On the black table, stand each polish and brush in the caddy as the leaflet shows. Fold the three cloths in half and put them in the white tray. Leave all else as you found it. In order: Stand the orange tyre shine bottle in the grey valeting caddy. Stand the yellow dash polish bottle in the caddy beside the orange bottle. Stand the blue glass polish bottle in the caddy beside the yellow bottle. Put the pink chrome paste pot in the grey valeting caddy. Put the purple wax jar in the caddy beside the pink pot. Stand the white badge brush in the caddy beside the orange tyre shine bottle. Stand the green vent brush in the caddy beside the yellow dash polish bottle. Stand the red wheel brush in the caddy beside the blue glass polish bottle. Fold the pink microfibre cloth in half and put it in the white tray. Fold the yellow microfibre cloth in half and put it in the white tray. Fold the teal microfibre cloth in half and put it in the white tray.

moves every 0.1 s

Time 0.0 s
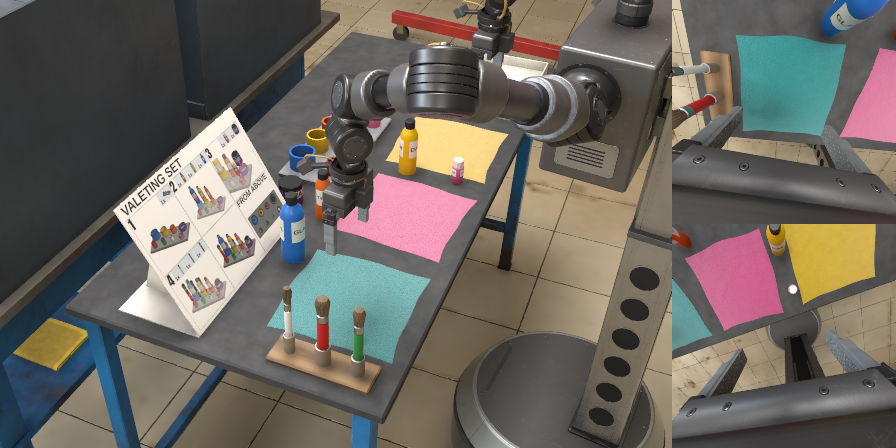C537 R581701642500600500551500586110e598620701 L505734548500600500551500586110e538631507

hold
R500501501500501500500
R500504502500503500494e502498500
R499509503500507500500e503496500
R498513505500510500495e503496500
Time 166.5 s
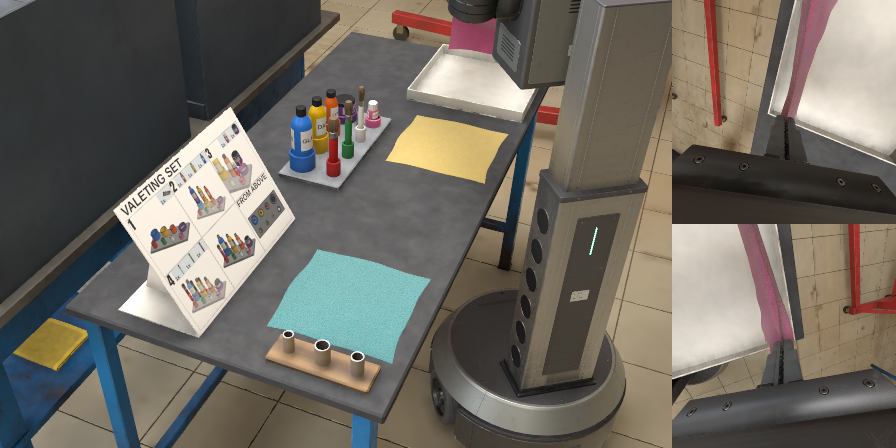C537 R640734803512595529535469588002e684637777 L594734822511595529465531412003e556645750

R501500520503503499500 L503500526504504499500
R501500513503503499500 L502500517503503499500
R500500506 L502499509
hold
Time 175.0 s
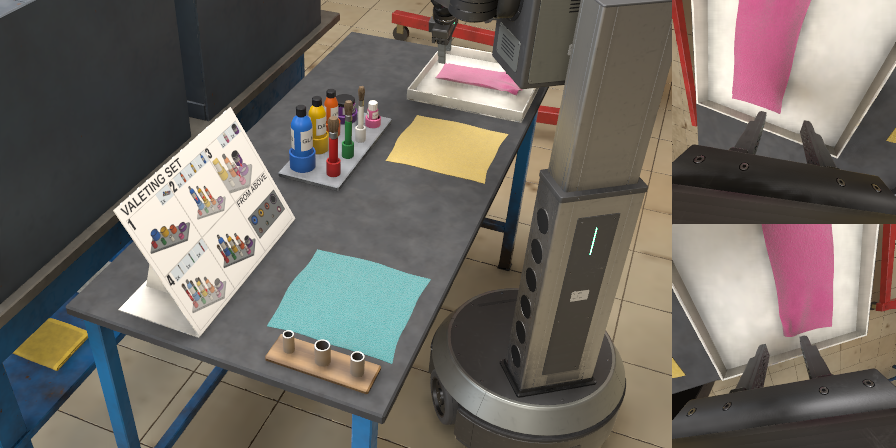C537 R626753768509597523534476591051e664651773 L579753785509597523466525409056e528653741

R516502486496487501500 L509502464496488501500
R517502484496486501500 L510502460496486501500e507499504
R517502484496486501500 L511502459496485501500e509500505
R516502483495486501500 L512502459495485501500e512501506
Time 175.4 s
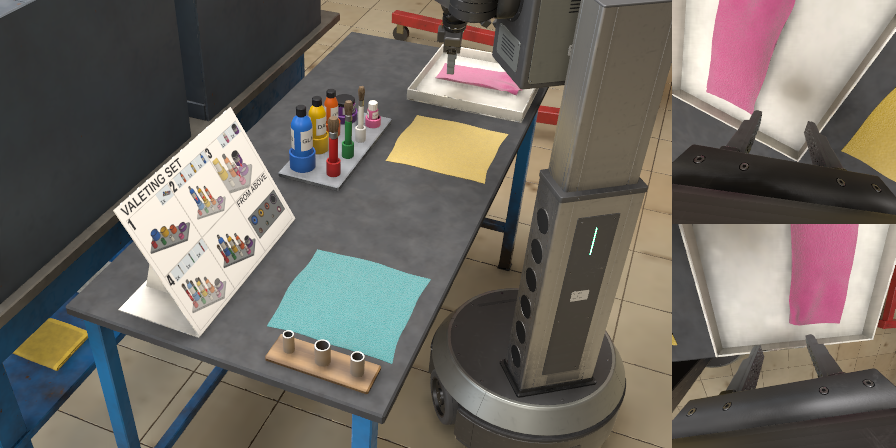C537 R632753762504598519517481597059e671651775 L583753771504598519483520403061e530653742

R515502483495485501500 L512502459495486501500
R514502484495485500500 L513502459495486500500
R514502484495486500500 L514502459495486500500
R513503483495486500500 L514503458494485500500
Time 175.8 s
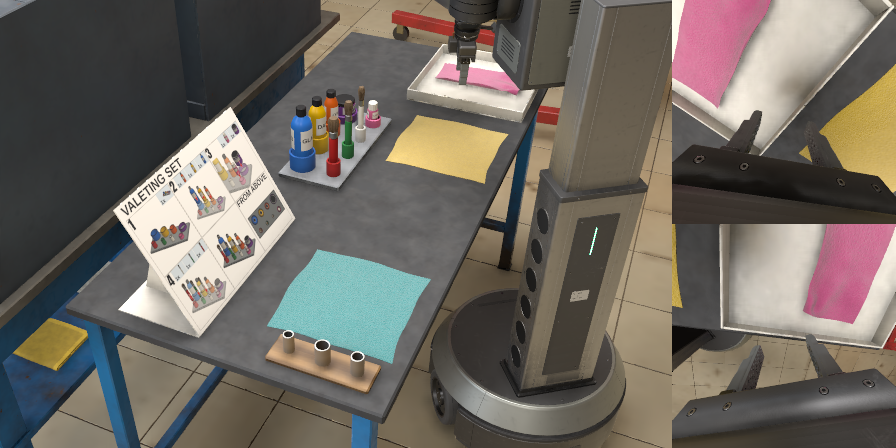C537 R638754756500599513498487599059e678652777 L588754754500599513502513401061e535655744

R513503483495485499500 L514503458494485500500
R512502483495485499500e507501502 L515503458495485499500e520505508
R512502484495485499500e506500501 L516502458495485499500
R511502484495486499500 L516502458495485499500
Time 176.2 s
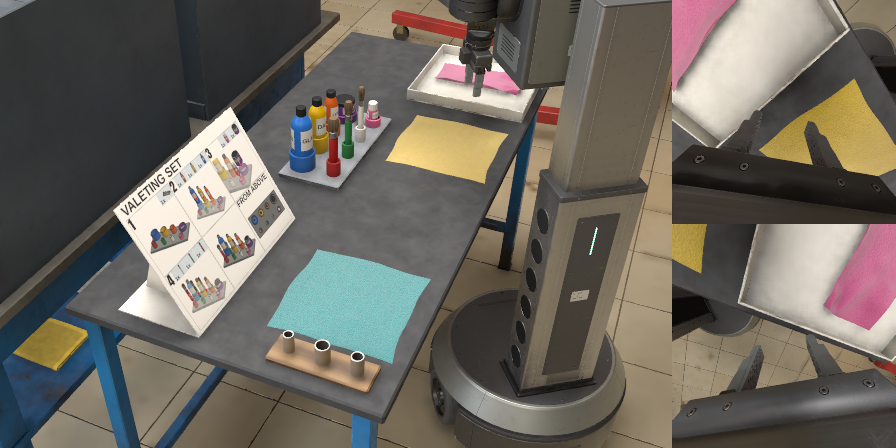C537 R642755749499600506478494597059e682652778 L594755738499600507522507403061e543657747

R510503484496487499500 L516502461495486499500
R508501486496488499500 L515502466496488499500
R506501489497491499500 L512502474497491499500
R504501493498494499500 L508501483498494499500
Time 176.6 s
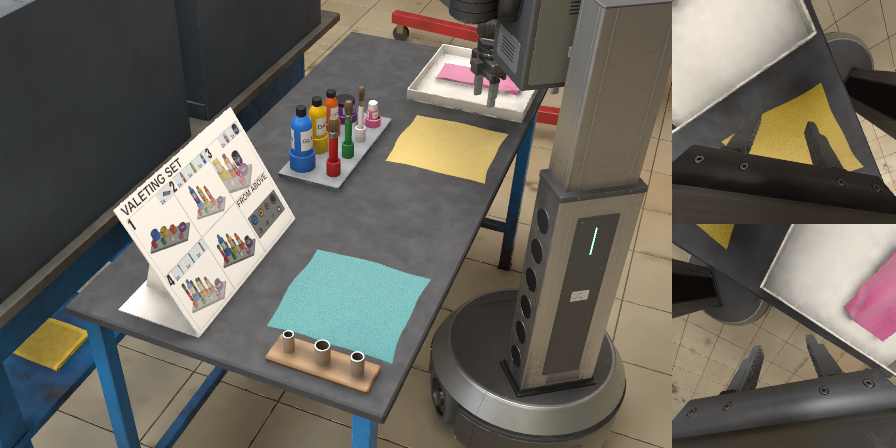C537 R646756744500600501462499593059e683654778 L599756725500600501538501407061e552661750

R502501496 L504500491
hold
hold
hold
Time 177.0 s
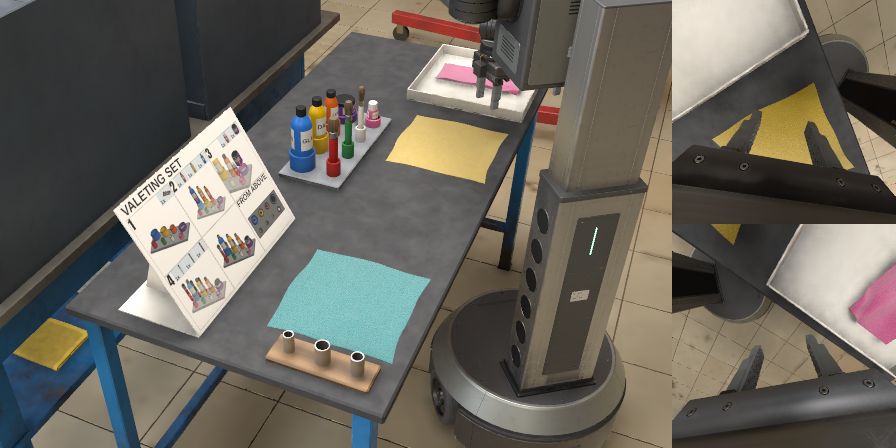C537 R646756743500600500460500592059e683654778 L600756723500600501540500408061e553662750

B500500502
B500500510
B500500523
B500500535
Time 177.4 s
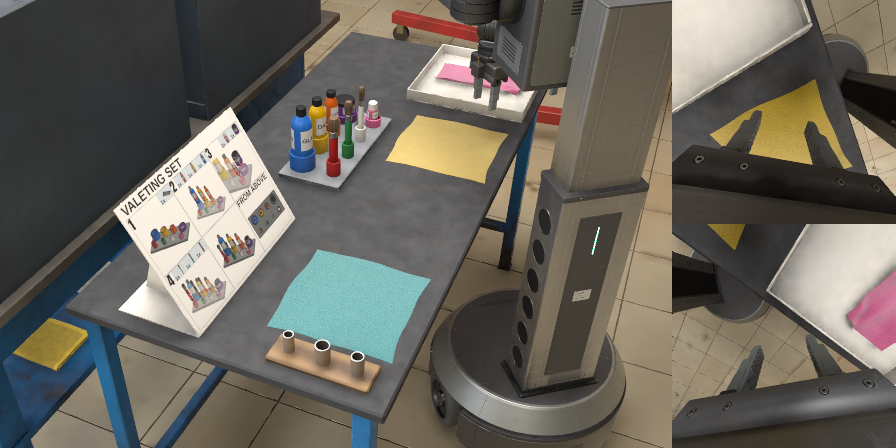C537 R643756743500600500456500590059e679654779 L598756721500600500544500410061e550662747

L498500499 B500500546
L498500499500499500500 B500500556
R499500500500499500500 B500500564
B500500569
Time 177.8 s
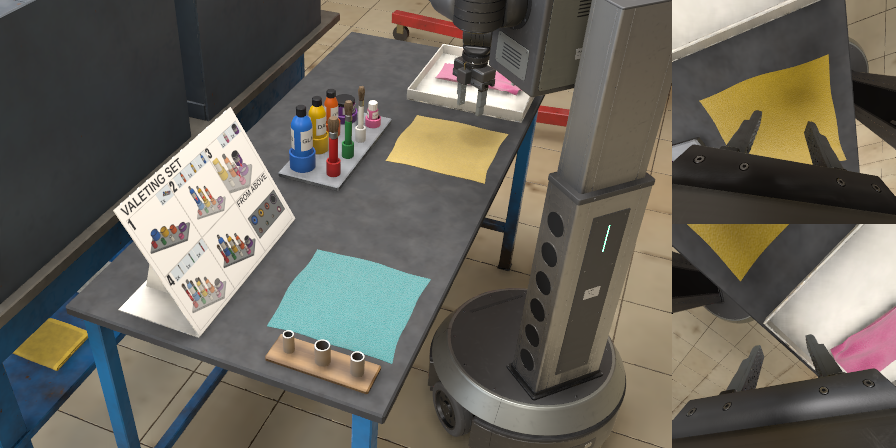C537 R627756742500600500441500581059e659654784 L586756712500600500559500420061e536662732

B500500573
B500500578
R499499499 B500500579
B500500577
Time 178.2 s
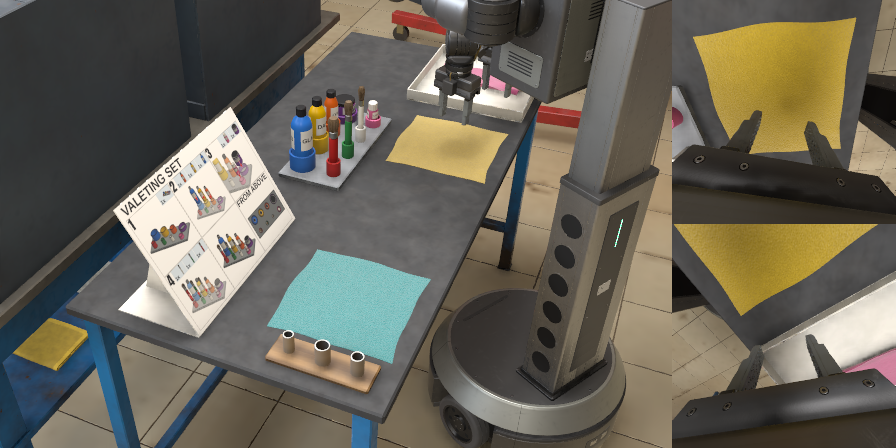C537 R607756737500600500424500565059e629654785 L574756698500600500576500435061e521662706

B500500575
R501500500 B500500570
B500500564
B500500556
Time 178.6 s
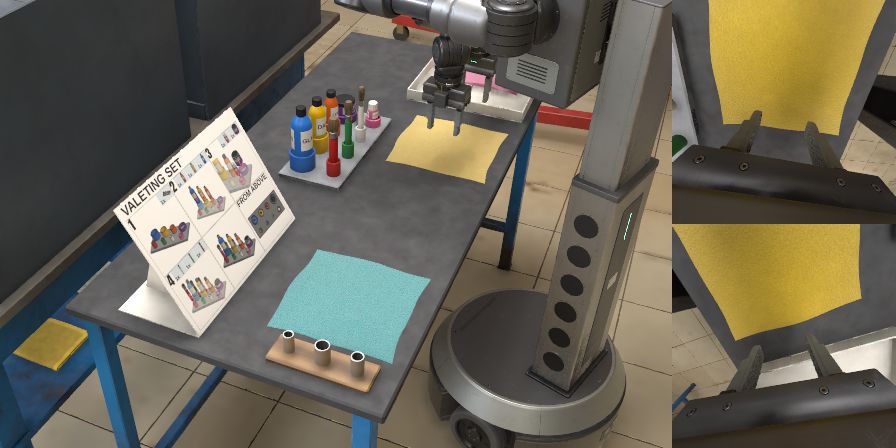C537 R590756728500600500412500548059e601654779 L567756684500600501588500452061e513662680

B500500548
B500500537
R501500501 B500500525
L501500501 B500500514
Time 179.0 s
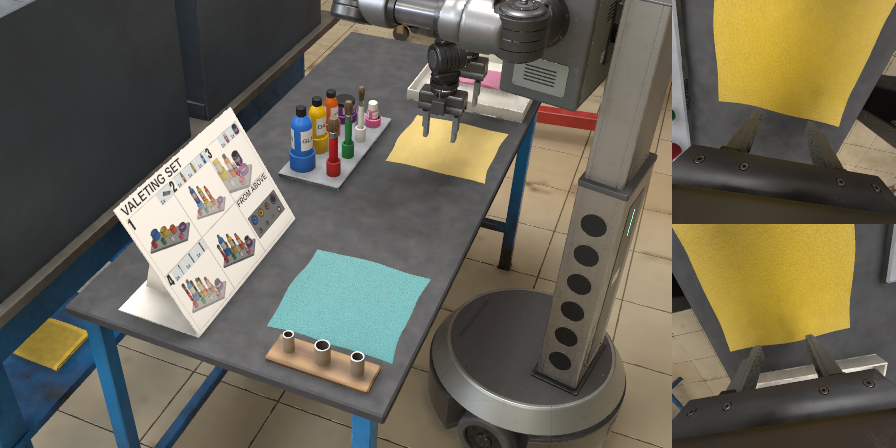C537 R583756723500600500408500538059e587654774 L564756676500600501592500462061e511662665

R502500501500501500500 L501500502
hold
R501500500500500500500
R500500500
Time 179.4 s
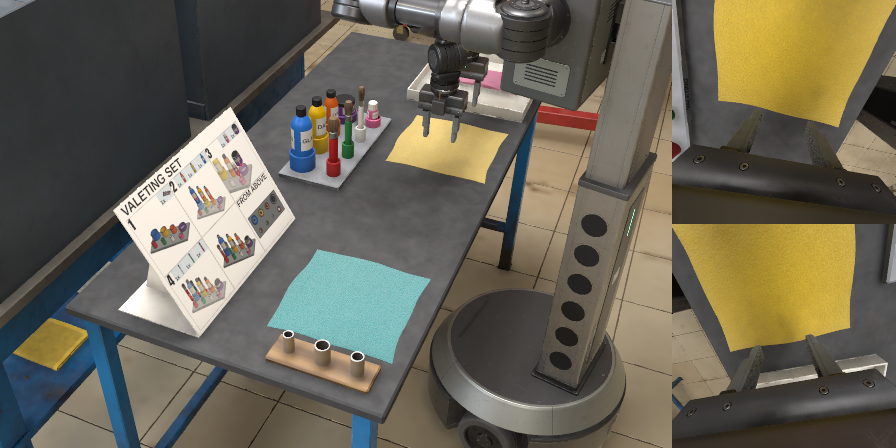C537 R584756723500600500408500539059e586654774 L564756677500600500592500462061e511662664

hold
hold
hold
R500504500 L500504500
R500509500 L500509500
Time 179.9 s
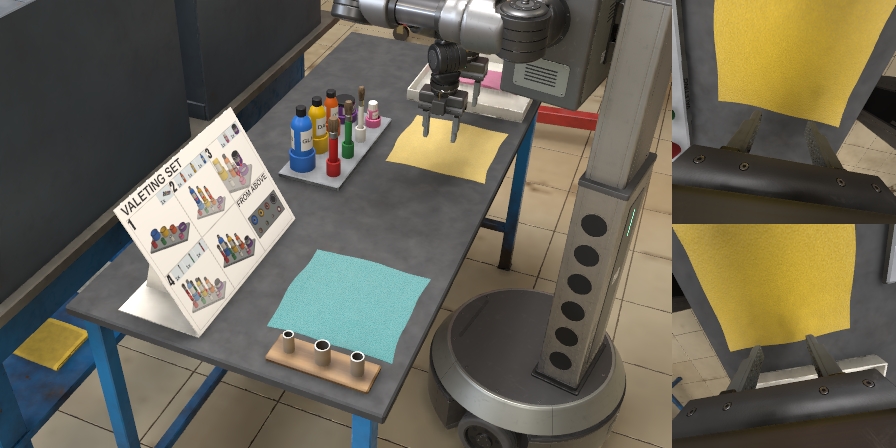C537 R584757723500600500408500539059e586655774 L564757677500600501592500462061e511662664

R501516500 L500517500
R501522501 L500522501
R501527501 L501526501
R500527501 L501527501
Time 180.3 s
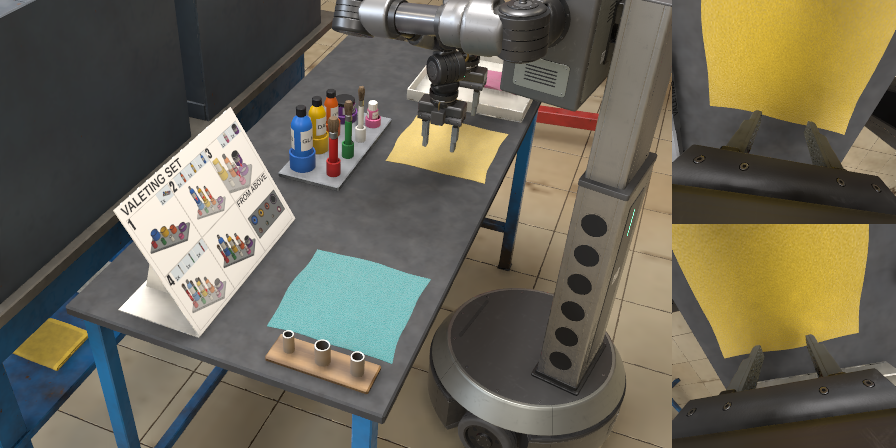C537 R584765723500600500408500539059e586662774 L564765677500600500592500462061e511670663

R500526500 L501527501
R501525501 L500526500
R501521501 L500520500
R500514500 L500513500500501500500
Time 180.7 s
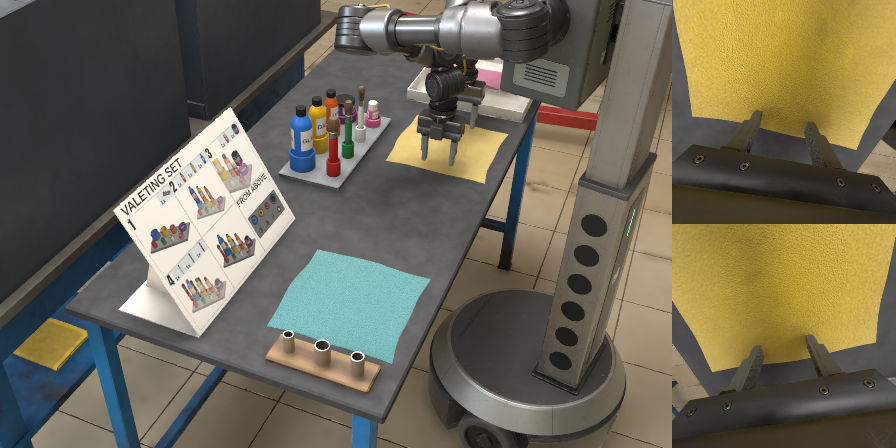C537 R584775723500600500408500539059e588671774 L564775677500600500592500462061e512679661

R500507500 L500506501
hold
hold
hold
R500500500 L500501500
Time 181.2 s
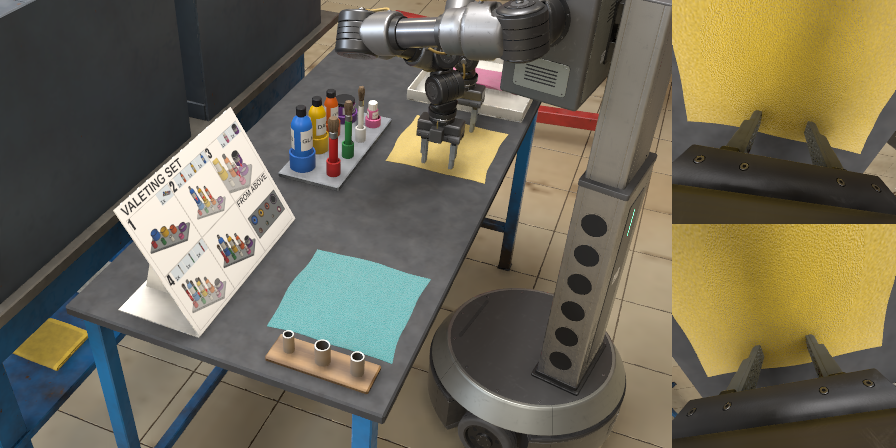C537 R584776723500600500408500539059e588673774 L564776677500600500592500461061e512680660

R500502500499500501500 L500503500
R500504500 L500504499
R500504500 L500504500
R500503500 L500503500
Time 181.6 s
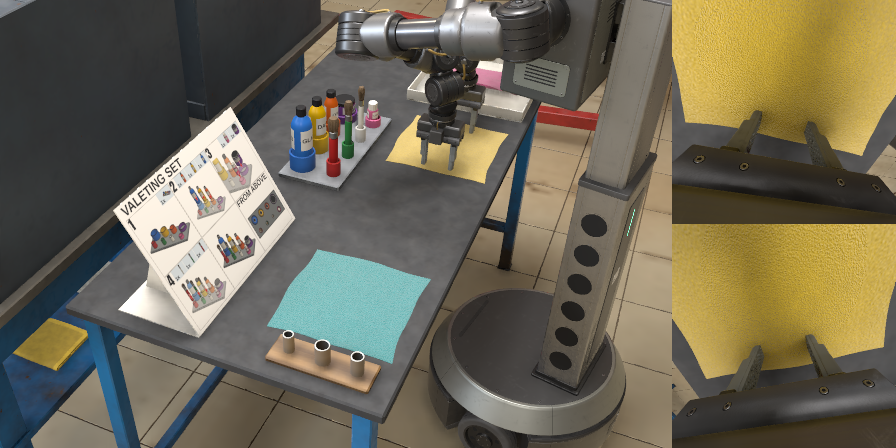C537 R584777723499600499408500539059e589674775 L564777677500600500592500461061e512681660

hold
hold
L500502500
R500502500
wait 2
R500502500500500500490 L500502500500499500490
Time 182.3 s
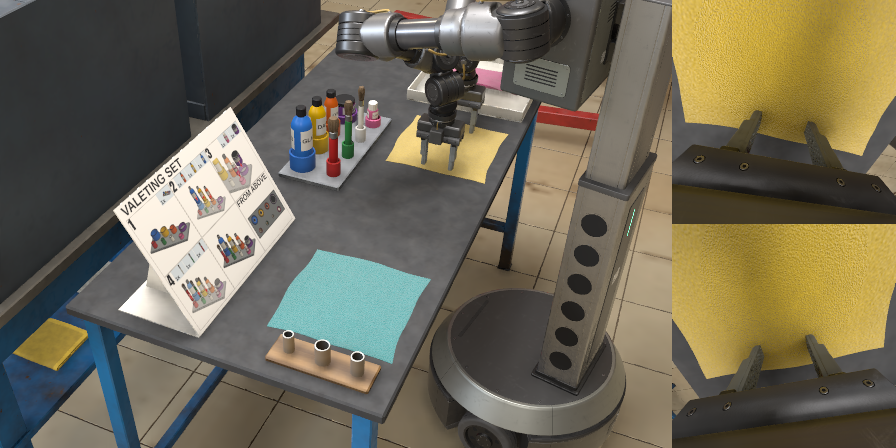C537 R584777723500600499408500539059e589674775 L564777677500600500592500461061e512681660

R500502500500500500490 L500502500500499500490
R500502500500500500490 L500502500500500500500
hold
R500502500500500500490 L500501500500500500490
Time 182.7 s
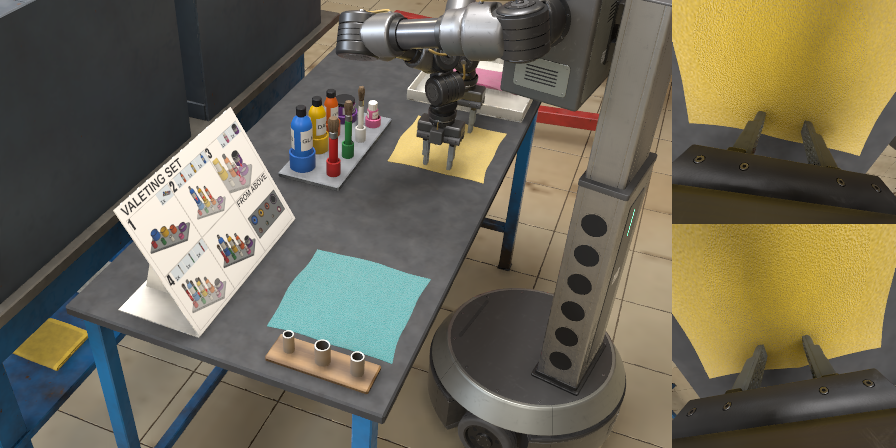C537 R584777723500600499408500539050e589674775 L565777677500600500592500461051e512681660

R500502500500500500490 L500502500500500500490
R499502500500500500503
hold
R499502500500500500493 L500502500500500500492
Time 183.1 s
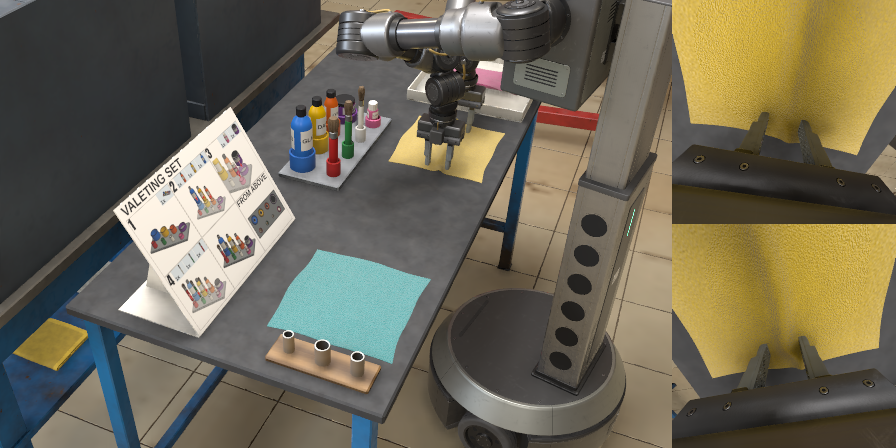C537 R584777723500600500408500539042e588674774 L565777677500600500592500461042e512681660

hold
hold
hold
R500502500500500500492 L499502500500500500492
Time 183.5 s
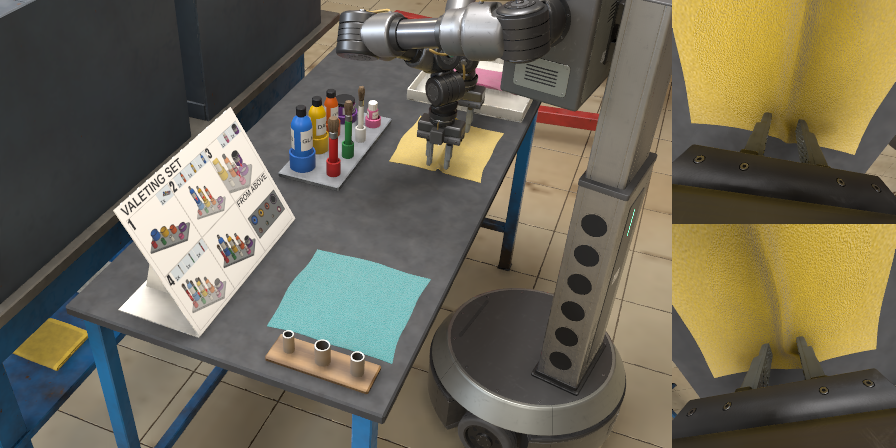C537 R584777723500600500408500539035e588674774 L565777677500600500592500461035e513681661

hold
hold
hold
R500503501500500500492 L499502500500500500492
hold
